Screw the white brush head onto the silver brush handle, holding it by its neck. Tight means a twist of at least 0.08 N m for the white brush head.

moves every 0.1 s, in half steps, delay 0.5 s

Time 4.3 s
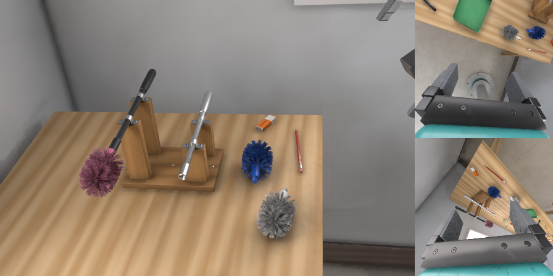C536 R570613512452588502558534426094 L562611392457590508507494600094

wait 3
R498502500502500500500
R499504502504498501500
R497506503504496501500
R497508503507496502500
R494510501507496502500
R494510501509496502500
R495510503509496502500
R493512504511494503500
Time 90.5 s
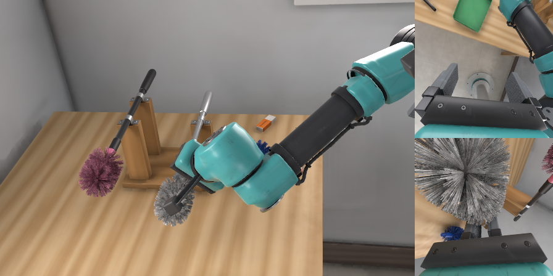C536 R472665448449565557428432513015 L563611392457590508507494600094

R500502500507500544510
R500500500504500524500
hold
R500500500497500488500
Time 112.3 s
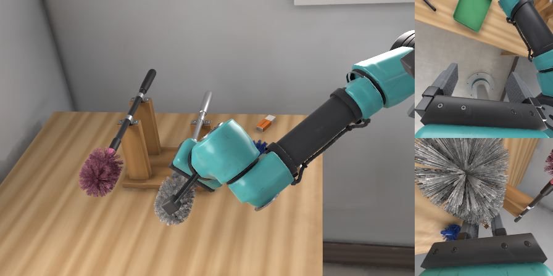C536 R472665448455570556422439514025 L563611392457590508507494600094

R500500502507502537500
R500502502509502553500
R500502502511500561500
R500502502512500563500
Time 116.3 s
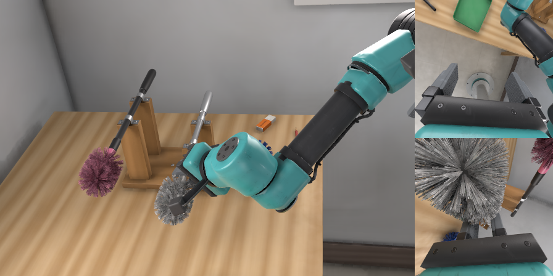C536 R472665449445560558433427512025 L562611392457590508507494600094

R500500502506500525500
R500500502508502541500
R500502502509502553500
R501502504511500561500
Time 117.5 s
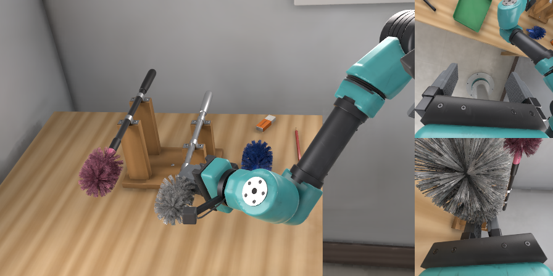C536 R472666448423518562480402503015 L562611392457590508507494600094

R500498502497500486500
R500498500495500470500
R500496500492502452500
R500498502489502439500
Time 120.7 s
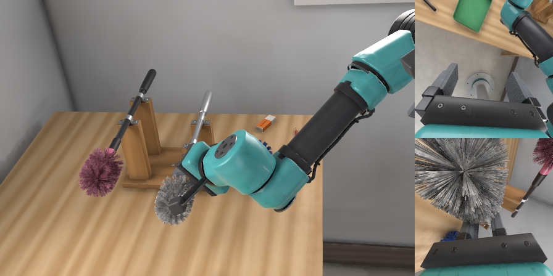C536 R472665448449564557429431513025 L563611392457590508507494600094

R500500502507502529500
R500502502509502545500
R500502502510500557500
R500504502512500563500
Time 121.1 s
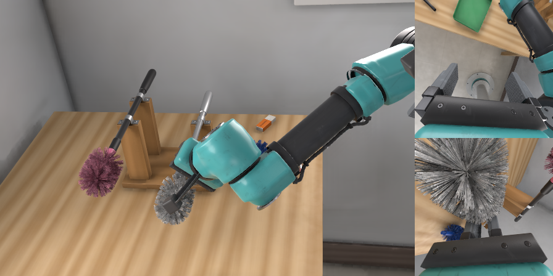C536 R472665448454569556424437514015 L562611392457590508507494600094

R500502502511500559500
R500502502508500548500
R500502500504500532510
hold
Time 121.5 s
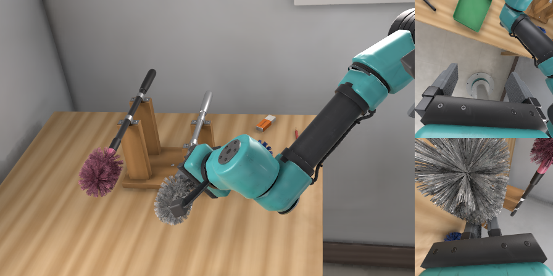C536 R472665448438551560443419510014 L562611392457590508507494600094

R500500502499500494500
R500498502497500478500
R500496502493500463500
R499496502490502445500
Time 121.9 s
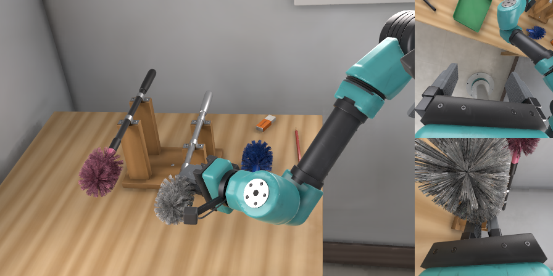C536 R472666448423516562482402503020 L562611392457590508507494600094

R498496500488502437500
R499496496489500439500
R498498499489498447500
R499500496492500461500
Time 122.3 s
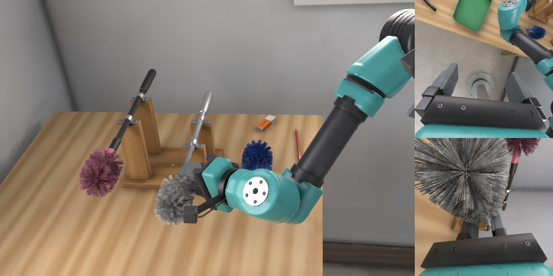C536 R472666448426529561468406506024 L562611392457590508507494600094

R500500498496500474500
R501500498497500488500
R500500500499500496500
hold
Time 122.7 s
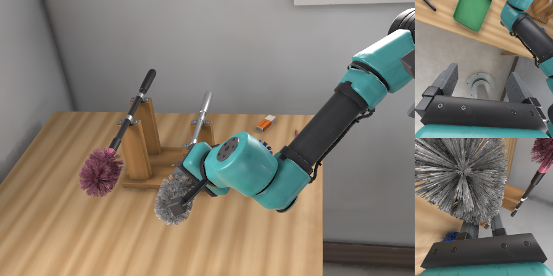C536 R472665448447562557431429513024 L563611392457590508506494600094

R500500500
R500498500500500502476
R500500500
R500500500501500504500
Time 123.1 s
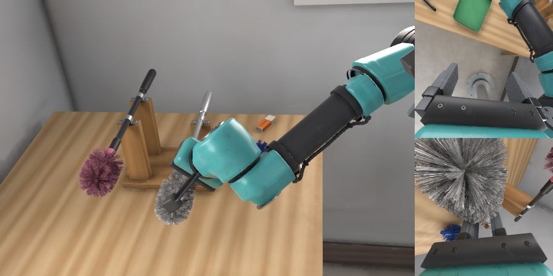C536 R472665448455570556423438515024 L563611392457590508507494600094

R500500500503500512500
R500502502506502523500
R500502502508502539500
R500502502509500551500
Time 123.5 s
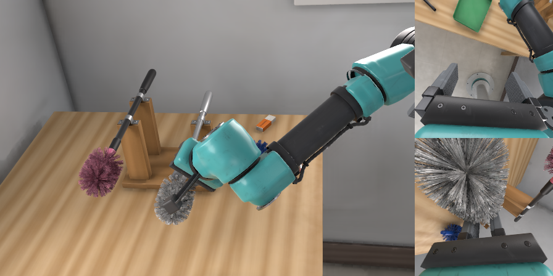C536 R472665448455569556423438514018 L562611392457590508507494600094

R501504504511500559500
R500504502512500563500
R499502502509500551500
R500502502505500538510
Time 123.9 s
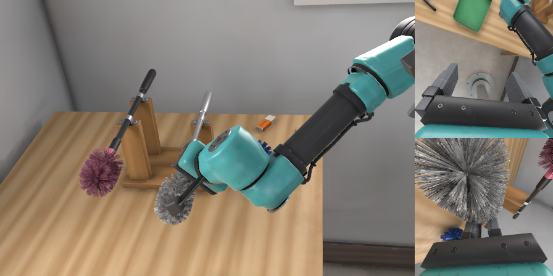C536 R472665448443557559436424512015 L563611392457590508507494600094

R499500502503500520500
R499500502501500504500
R500498502497500486500
R500498500494500468500
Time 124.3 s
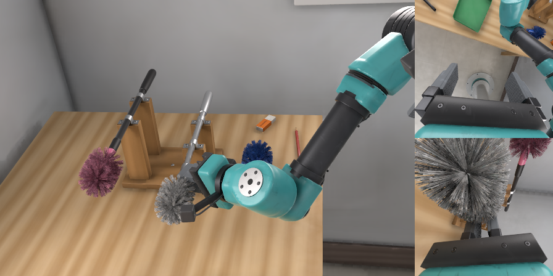C536 R472666448425523562474404504015 L562611392457590508507494600094

R500496500492502451500
R500498502489502439500
R500496500489500439500
R498496499489500441500
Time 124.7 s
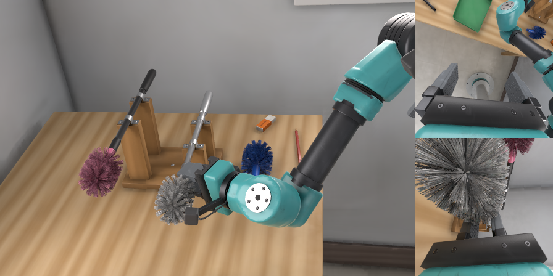C536 R472666448424520561478402504025 L562611392457590508507494600094

R497498497490500453500
R499500496492500469475
R500502498496500484500
hold
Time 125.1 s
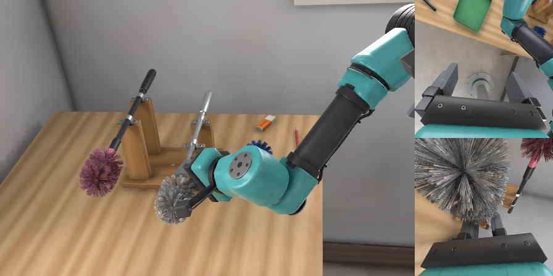C536 R472665449439553560441420511025 L563611392457590508507494600094

R500500500504500507500
R500500500505500519500
R500500502507500535500
R500502502510500549500
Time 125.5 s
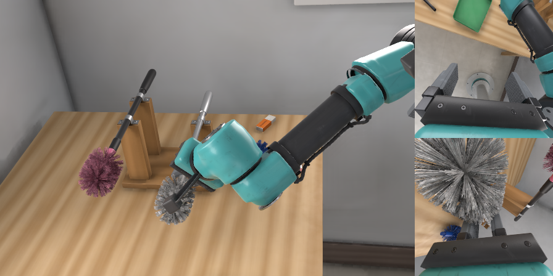C536 R472665448455570556423438515016 L563611392457590508507494600094

R500502502511500559500
R500502502512500563500
R500502502510500557500
R500502502506500542510
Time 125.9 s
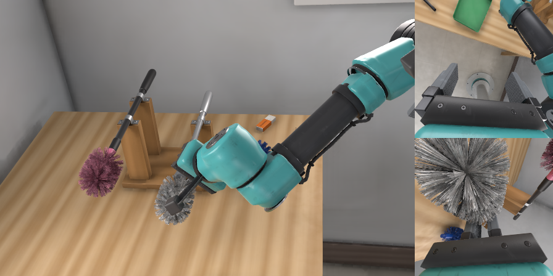C536 R472665448445560558433427512015 L563611392457590508507494600094

R500500502502500526500
hold
R500500500500500490500
R500498500496500474500
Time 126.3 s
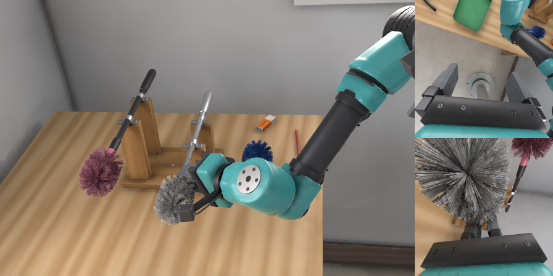C536 R472666448427529561467406505015 L562611392457590508507494600094

R500496502491500457500
R500496502489502441500
R498494499488500435500
R497496497489500439500
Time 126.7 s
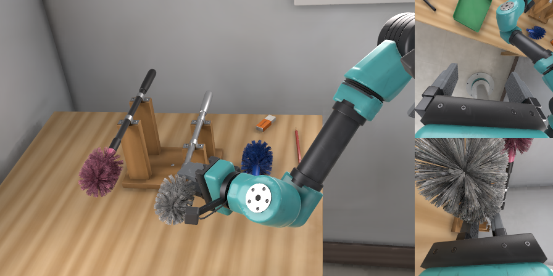C536 R472666448423517562482402504025 L562611392457590508507494600094

R500500498492500451500
R499500496493500465475
R500500498495500481500
hold
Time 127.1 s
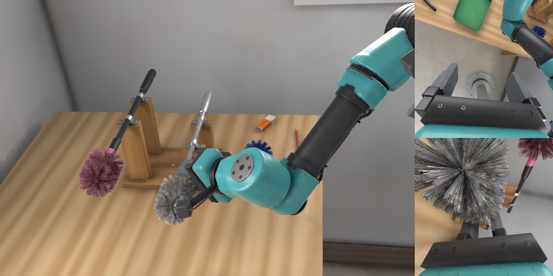C536 R472665449435546560448415510025 L562611392457590508507494600094

R500498500501500506500
R500500500504500516500
R500500500507500529500
R502500500509500545500
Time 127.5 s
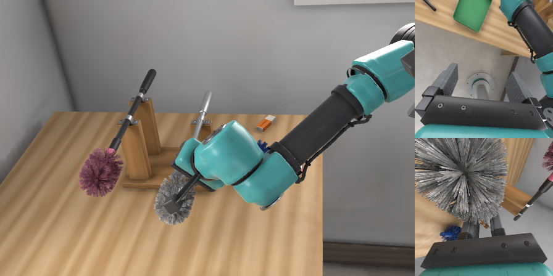C536 R472665448454569556424437514018 L562611392457590508506494600094

R502502501510500557500
R502502501509500562500
R502502500509500560500
R500502500508500548500
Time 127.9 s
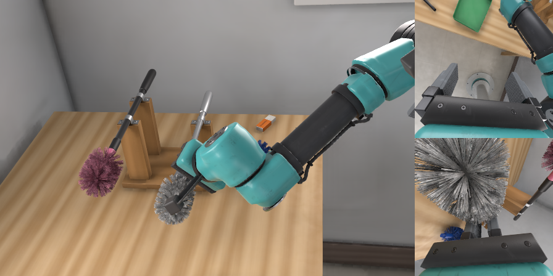C536 R472665448449564557428432513015 L562611392457590508507494600094

R500500500504500532500
R500500500
hold
hold
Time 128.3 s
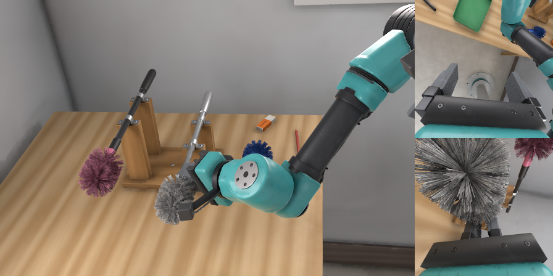C536 R472666448428532561464407506015 L562611392457590508507494600094

R500498500500500500510
R500498500500500498500
R500500500497500486500
R500500502495500470500
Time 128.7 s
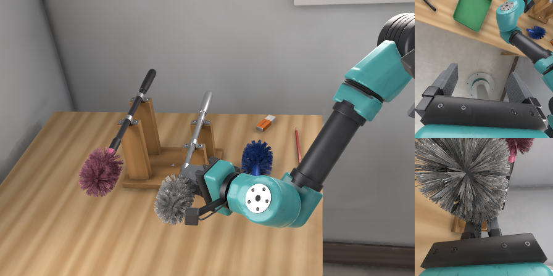C536 R472666448423516562482402503015 L563611392457590508507494600094

R500496502492502451500
R500496502489502439500
R500494498487500437500
R498498499488500443500
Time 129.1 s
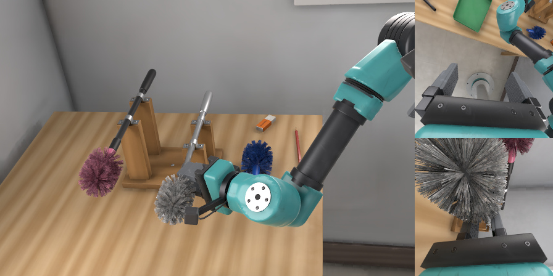C536 R472666448423518562480402503025 L562611392457590508507494600094

R497500497491500455500
R499500496494500468476
R500500498498500482500
R500500498499500496500
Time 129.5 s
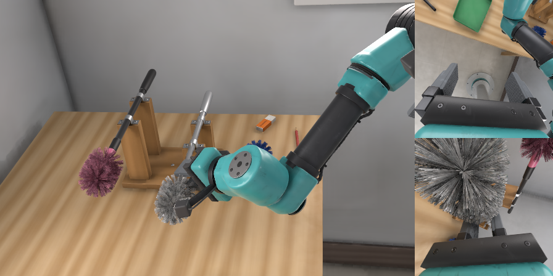C536 R472665449440553559441420511025 L562611392457590508507494600094

R500500500502500510500
R500500500505500519500
R500500500506500533500
R500502502510500547500
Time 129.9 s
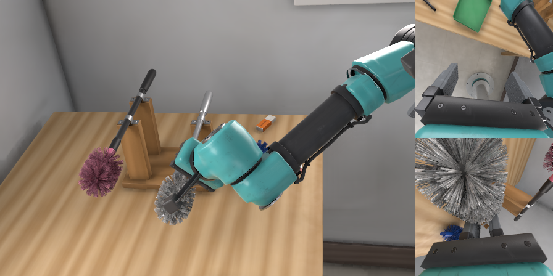C536 R472665448455570556423438515015 L563611392457590508507494600094

R500502502510500557500
R500504502512500563500
R500502500510500557500
R500502500507500546510
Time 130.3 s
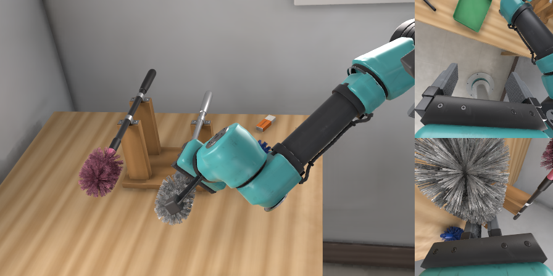C536 R472665448448563558429430513015 L562611392457590508507494600094

R500502500505500528500
hold
R500500502498500492500
R500498502494500475500
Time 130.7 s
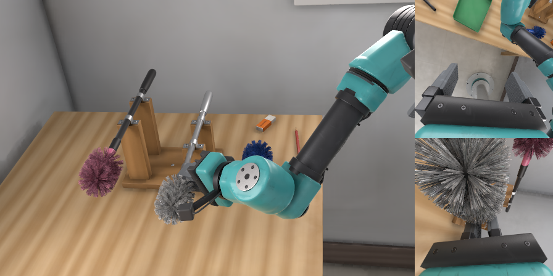C536 R472666448427530562466406506015 L562611392457590508507494600094

R500496502492500459500
R500496502490500443500
R498496499488500437500
R497496497489500439500
